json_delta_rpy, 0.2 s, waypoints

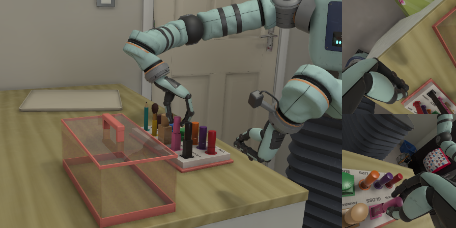R 487 -267 901, 0 -1 -100, -43 90 -1, 18, tips 13 24 105, 20 54 106, 5 55 105. L 540 -35 916, -18 -95 -25, -2 -25 97, 0, tips 10 -34 104, 18 -39 104, 3 -42 105. Base. Camera 1196 425 1195, -68 -68 -27, -72 70 4

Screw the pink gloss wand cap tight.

{"right": {"position": {"x": 0.0, "y": -0.3, "z": -0.8}, "rotation": {"roll": 0.0, "pitch": 0.1, "yaw": -11.5}, "grip": 0.00, "thumb": {"thumb_x": 0.0, "thumb_y": 5.0, "thumb_z": 0.0}, "index": {"index_x": 0.0, "index_y": -6.0, "index_z": 0.0}, "middle": {"middle_x": 0.0, "middle_y": -5.0, "middle_z": 0.0}}, "left": {"position": {"x": 0.1, "y": 0.1, "z": -0.1}, "thumb": {"thumb_x": 1.1, "thumb_y": -2.9, "thumb_z": -1.0}, "index": {"index_x": 0.0, "index_y": -1.8, "index_z": -0.1}, "middle": {"middle_x": 0.2, "middle_y": 0.8, "middle_z": -0.9}}, "base": {"forward": 0.0, "left": -0.1, "turn_left": 0.0}}
